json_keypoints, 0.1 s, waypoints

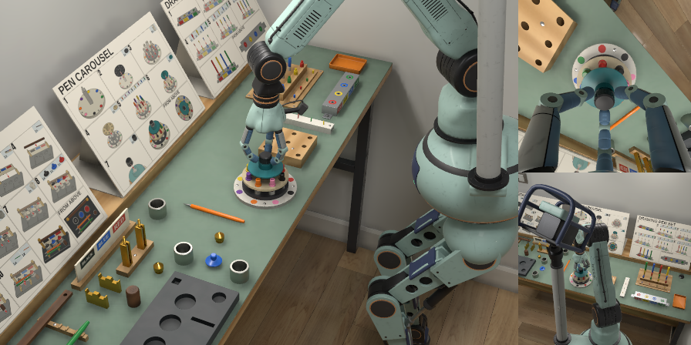R 403 213 104, 0 1 -100, -2 100 1, 35, tips 0 -26 146, 22 12 146, -22 13 146. Base. Camera 59 1637 1187, 19 -77 -61, -97 -25 0
{"arm": {"points": [403.0, 211.9, 223.8, 403.6, 185.2, 103.6, 402.4, 240.6, 104.0], "thumb": [0.0, -26.1, 146.1], "index": [22.3, 12.4, 146.3], "middle": [-22.0, 12.7, 146.4]}, "base": [0.0, 0.0, 0.000]}

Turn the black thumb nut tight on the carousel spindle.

{"arm": {"points": [403.1, 212.9, 223.9, 416.8, 189.0, 103.9, 390.3, 237.1, 103.9], "thumb": [0.0, -24.4, 146.1], "index": [21.6, 12.7, 146.2], "middle": [-22.3, 12.6, 146.3]}, "base": [-0.1, 0.0, 0.000]}
